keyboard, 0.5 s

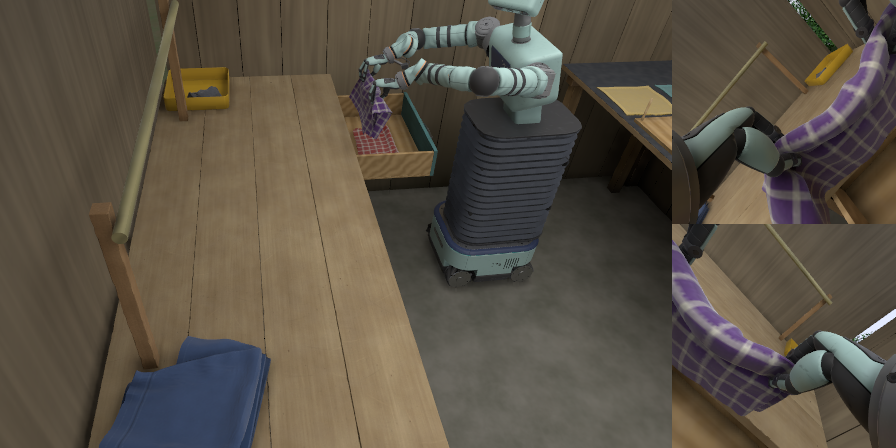R 145 918 1929, -40 91 -9, -89 -41 -19, 1, tips 12 29 105, 18 42 106, 3 43 106. L 169 919 1758, -40 92 0, 92 40 1, 0, tips 14 -24 104, 18 -37 104, 4 -37 105. Base. Camera 1893, 2 66 75, 100 -4 0

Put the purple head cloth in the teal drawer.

R> a6 f34 w41 x1 L> a6 f33 w41
